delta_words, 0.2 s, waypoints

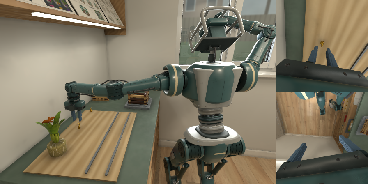R 549 93 1130, 0 100 0, -99 0 -12, 110. L -388 474 841, 0 100 0, 99 0 -14, 28. Base. Camera 550, -1 34 94, 100 2 0

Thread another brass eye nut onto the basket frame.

R right 0 L down 9 away 2 tipaway 0 close 6 B500500500
